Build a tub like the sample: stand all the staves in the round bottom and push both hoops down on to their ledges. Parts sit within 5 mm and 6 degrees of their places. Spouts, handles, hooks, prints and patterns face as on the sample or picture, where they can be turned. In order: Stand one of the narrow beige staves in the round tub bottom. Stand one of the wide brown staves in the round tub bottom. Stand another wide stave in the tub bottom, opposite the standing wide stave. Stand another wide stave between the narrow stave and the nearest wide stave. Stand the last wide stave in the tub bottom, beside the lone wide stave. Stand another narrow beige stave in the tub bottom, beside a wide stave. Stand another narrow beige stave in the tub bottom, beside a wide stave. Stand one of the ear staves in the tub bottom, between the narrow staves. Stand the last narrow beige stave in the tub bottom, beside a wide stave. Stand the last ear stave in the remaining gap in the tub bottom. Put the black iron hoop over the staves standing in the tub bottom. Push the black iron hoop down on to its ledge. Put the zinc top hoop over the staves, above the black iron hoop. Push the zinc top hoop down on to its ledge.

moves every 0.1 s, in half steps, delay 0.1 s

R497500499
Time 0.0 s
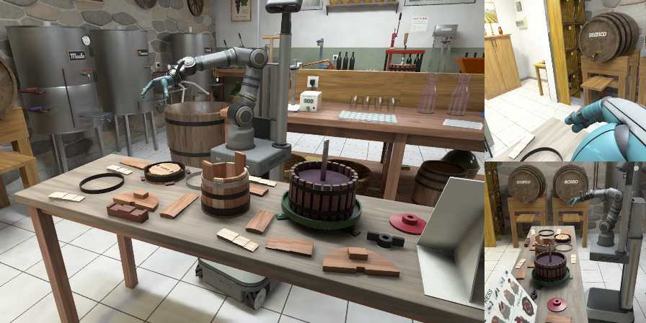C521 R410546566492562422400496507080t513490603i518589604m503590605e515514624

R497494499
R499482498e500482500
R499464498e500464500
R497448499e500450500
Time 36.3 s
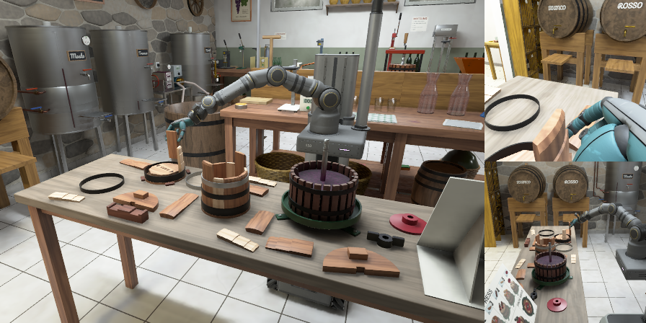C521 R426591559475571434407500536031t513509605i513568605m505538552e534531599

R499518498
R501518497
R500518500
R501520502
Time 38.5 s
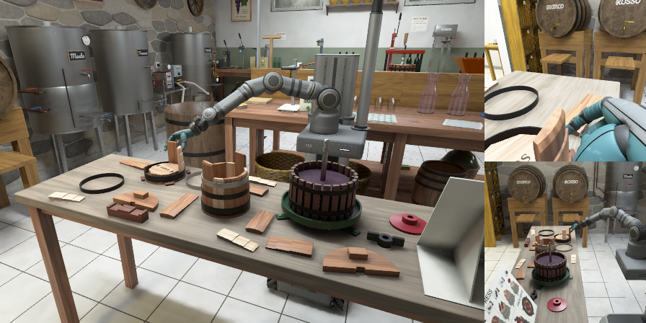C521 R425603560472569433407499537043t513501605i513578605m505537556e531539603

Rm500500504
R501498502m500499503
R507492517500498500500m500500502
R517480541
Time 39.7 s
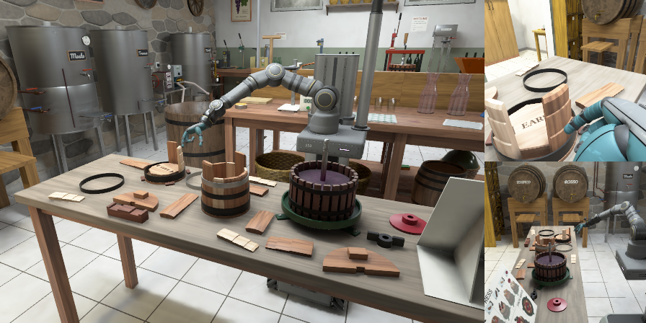C521 R446599565503569428400508503044t513500605i513578605m505536562e536532623

R571508464498458496500
R571510459496458497500
R572510457496458500500
R573510454496458502500
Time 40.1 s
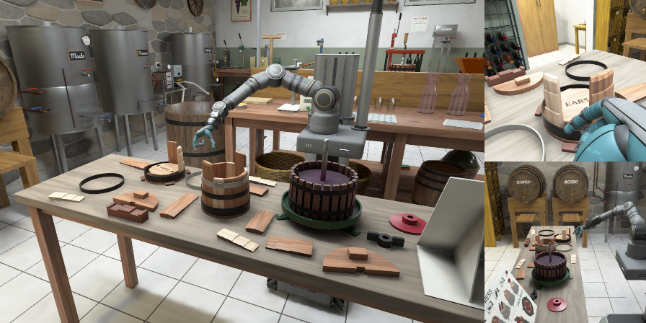C521 R460601558524568430403509476044t513500605i513578605m505536562e537533628

R575510453496458502500
R576510447496458502500
R581512445496458502500
R585514438495458503500
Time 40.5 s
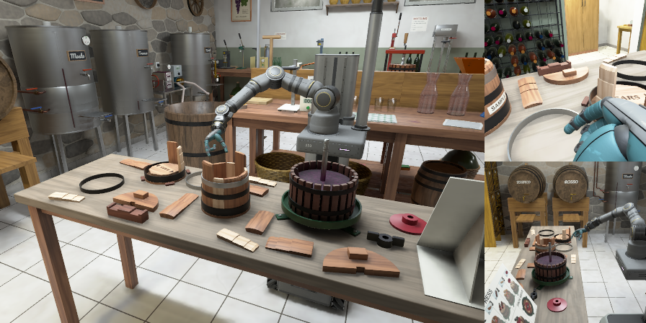C521 R474603550541567438413506450044t513500605i513578605m505536562e537536629

R587516435496458505500
R586518431496460505500
R576522434496464505500
R559524436496468505500
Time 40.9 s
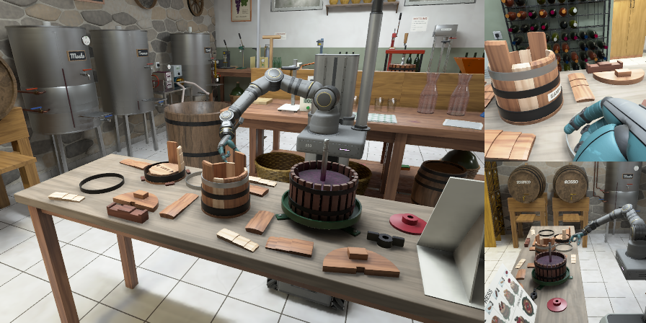C521 R489605540552567447427503432044t513500605i513578605m505536562e536538627

R536520453497478504500
R517510473498488501500
hold
hold
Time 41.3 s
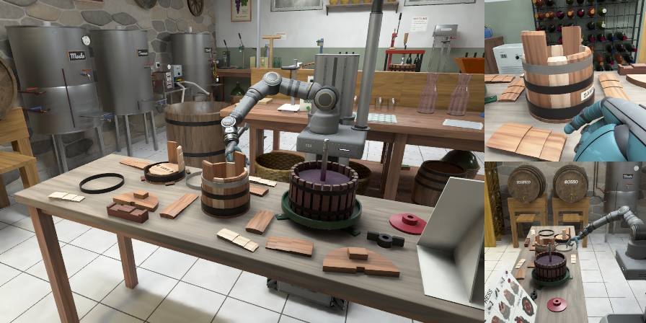C521 R498609531559567454439500421044t513500605i513578605m505536562e533542622

R500500500
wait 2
R505506472
R510516442
R515524415
R517530409
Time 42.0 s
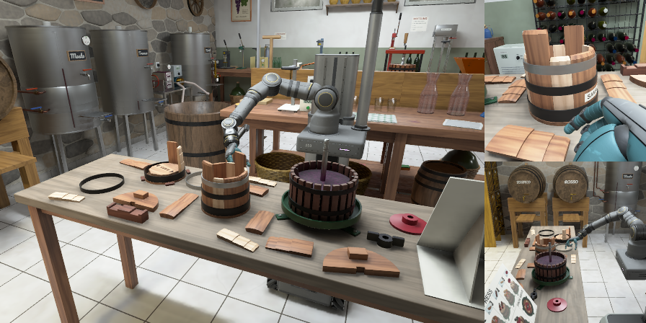C521 R499610526559567454439500421044t513500605i513578605m505536562e532543619

R516540428
R509550454
R503546480
R501536493501500502500
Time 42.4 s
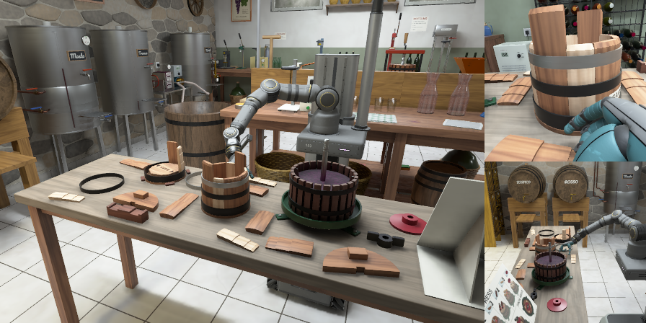C521 R501618512559566455439500421044t513500605i513578605m505536562e529550609

R500520500
hold
hold
hold
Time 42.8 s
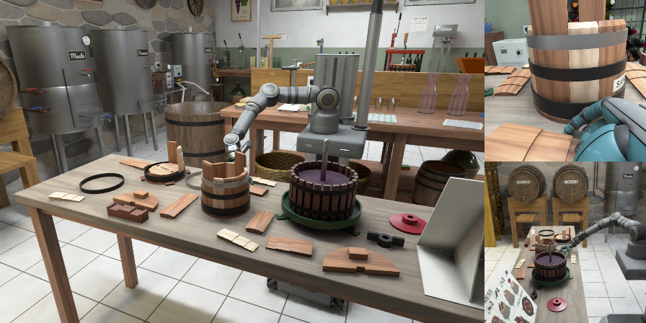C521 R501623512559567455439500421044t513500605i513578605m505536562e529553608

Rt500502500i500497500
Rt500504500i500495500
Rt500504500i500495500
Rt500504500i500495500
Rt500504500i500495500
Rt500504500i500495500
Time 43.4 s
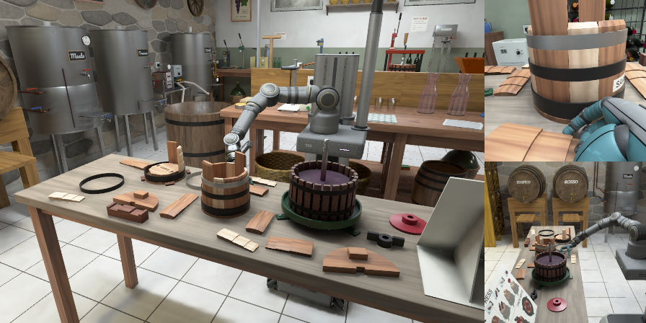C521 R501623512559567455439500421038t513504605i513573605m505536562e529553608

Ri500495500
hold
Rt501509500i501490500m500500498
Rt501516499i502484498m500500497
Rt501517499
Rt501518498i502483497m500500497
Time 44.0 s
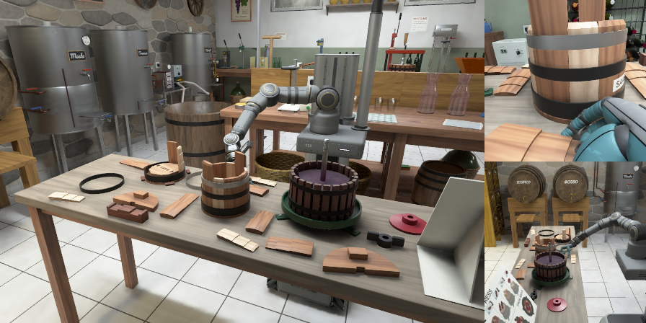C521 R501623512559567455439500421033t513506605i513568605m505537561e529553608

Rt501519498m500500497
Ri501484498
Rt501518498m500500497
hold
R500494500
R498470501504502500500i501483497m500500498
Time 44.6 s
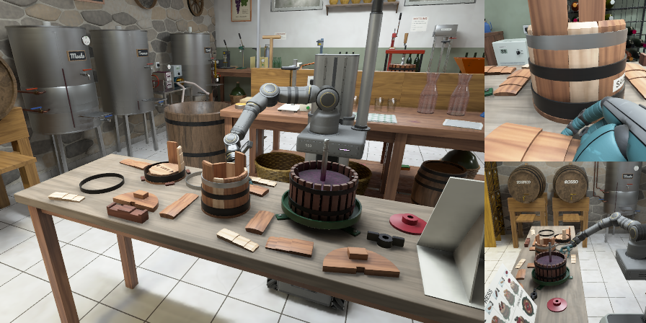C521 R501623512559567455439500421032t513508605i513568605m505537556e529553608

R491442505511502499500
R472428520522506499500
R454428536531508499500m500501499e518412479
R443438547538512500500e524418473
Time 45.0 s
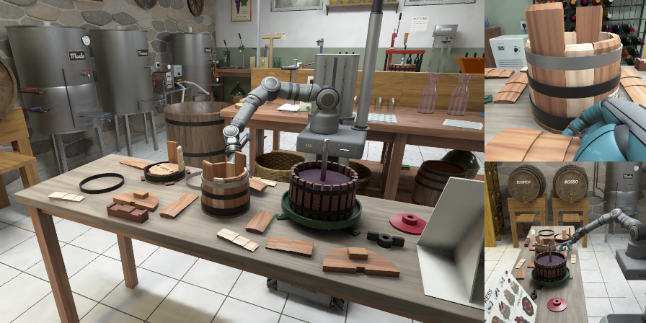C521 R499614513559570459438505422032t513508605i512568605m505537554e530544607

R446448547541514500500
R450456543540516503500
R456462540540518506500
R463468536538518507500
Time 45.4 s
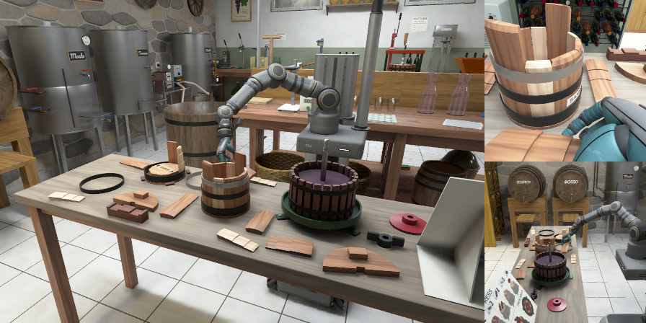C521 R489604522555579472431524431032t513508605i512568605m505538553e535530601

R467472531539518509500
R471476530537518510500
R475478525534518509500
R483484516524514507500
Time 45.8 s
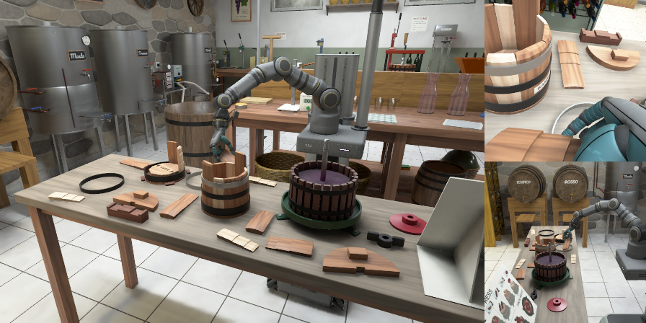C521 R482599529548587487423535447032t513508605i512568605m505538553e539523593

hold
hold
hold
hold
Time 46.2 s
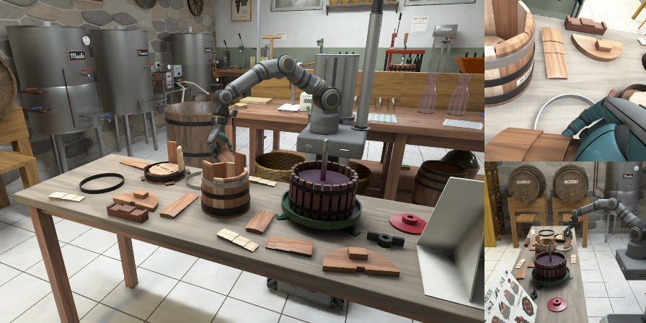C521 R480598531545589493418538456032t513508605i512568605m505538553e541521590

B502498500
B507491500
B516482500
R496502500 B524472500
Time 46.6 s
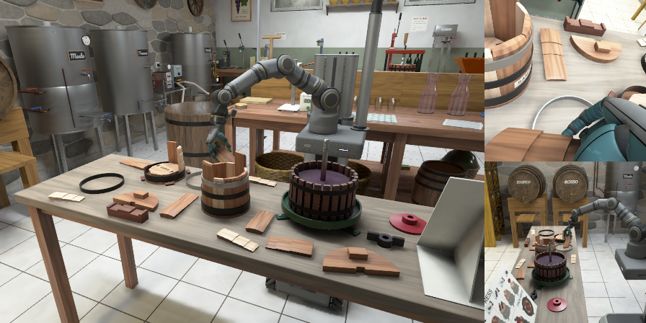C521 R478597531544589493418537456032t513508605i512568605m505538553e539521589

B531464501
B536458501
B539454501
B541451500
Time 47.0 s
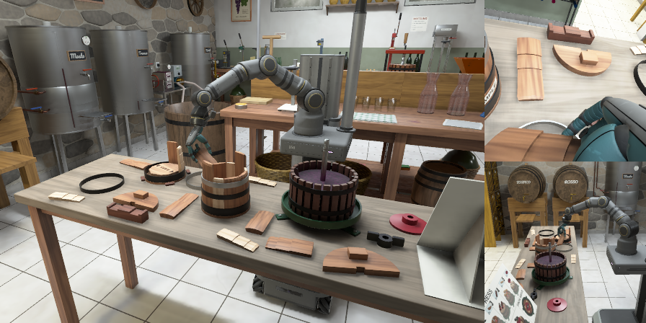C521 R457597524545589493418537456032t513508605i512568605m505538553e521521583

Rt500517498m500500499 B542451500
B541453501
B537457501
B531463500
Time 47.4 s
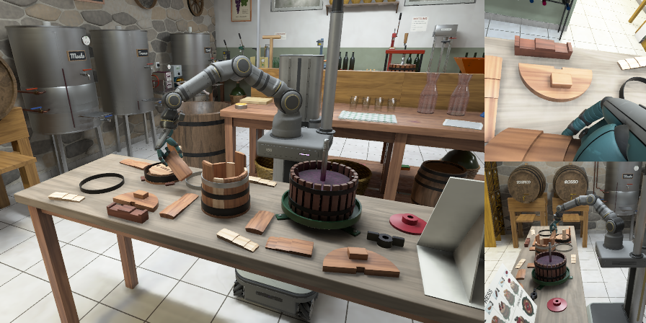C521 R431598515545589493419538456032t512508605i512568605m505538553e495521575

B525470500
B518479500
B510488500
hold
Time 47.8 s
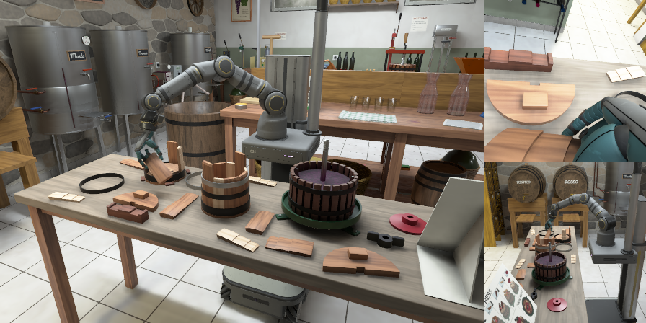C521 R417598511545589493419538456032t512508605i512568605m505538552e479521570

hold
hold
hold
hold
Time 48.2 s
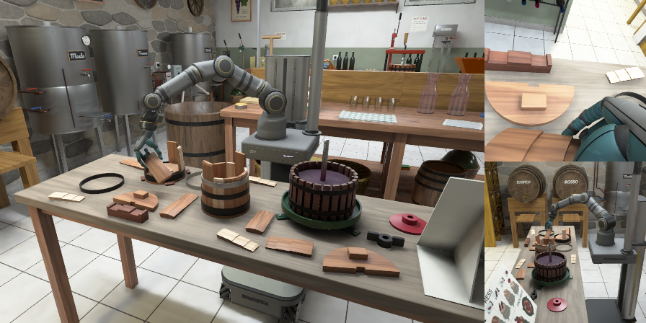C521 R417598511545589493419537456032t512508604i512568605m505538552e478521570

R493492508514508504500
R486486517525516509500
R483480518534520513500
R485482519534520513500
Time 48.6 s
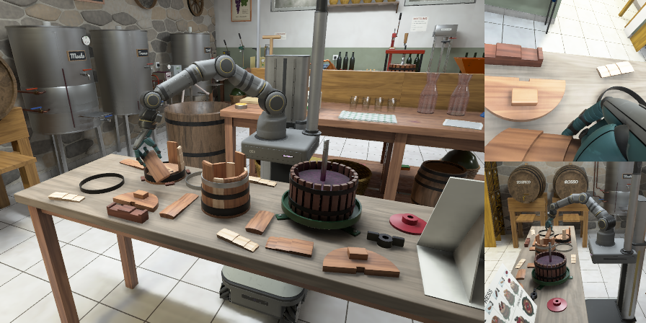C521 R415596513541591500415539465032t512508604i512568605m505538552e479520567

R487484518535520515500
R487484518535522515500
R489484517535522515500
R490486515534522516500
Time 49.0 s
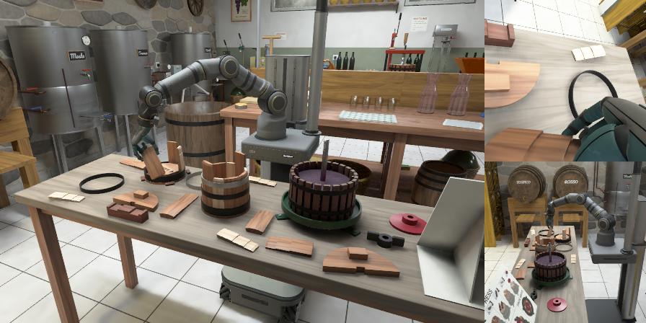C521 R412594517535593513409537483032t512508604i512568605m505538552e483519560

R494488515534522516500
R496490514534522516500
R498490513535520518500
R498490513535520518500
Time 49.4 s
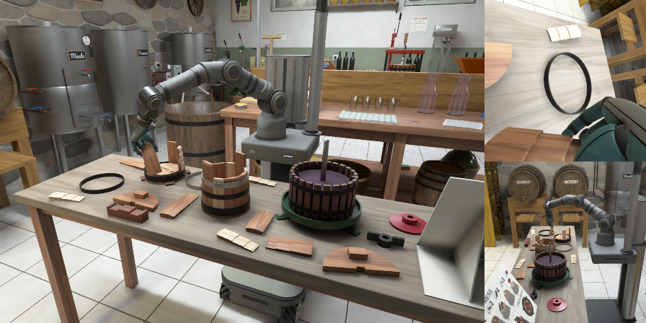C521 R411591520528591529404529504032t512508604i512568605m505538552e485522552

R499490512535520518500
R501492511534522516500
R503496510533522519500
R506498511533520519500
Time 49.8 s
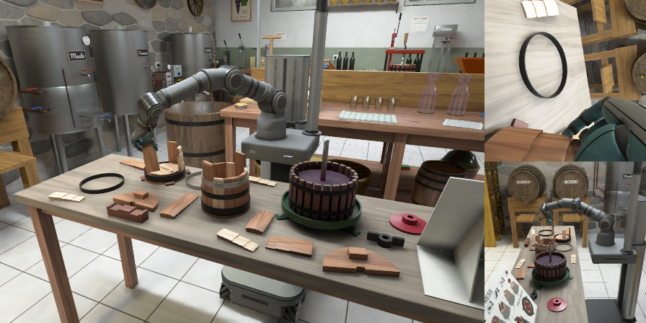C521 R410589523523585547404513524032t512508604i512568605m505538552e487528545

R507502510530518518500
R507506510525516514500
R506504506516510509500
hold
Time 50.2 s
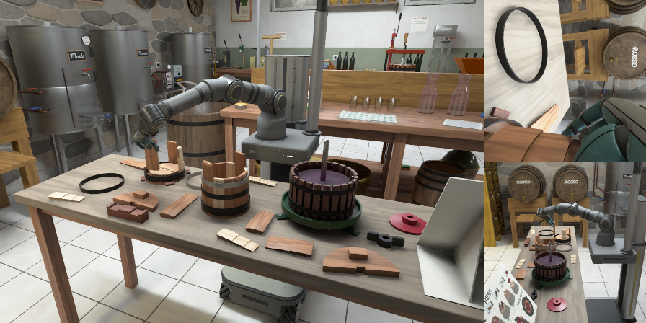C521 R412590526520578559407497536032t512508604i512568605m505538552e487537540

R501498502503502501500
hold
hold
hold
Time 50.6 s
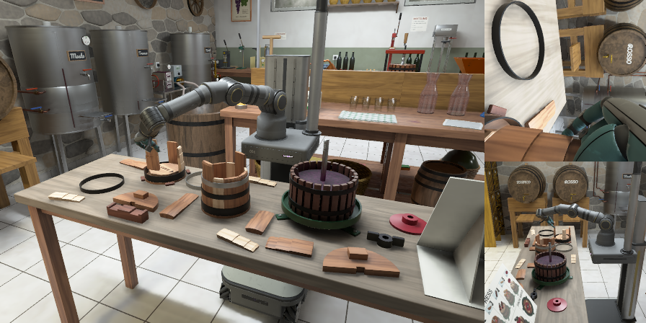C521 R412590526520577561407495537032t512508604i512568605m505538552e487539539

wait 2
R498500501
hold
R499500503
hold
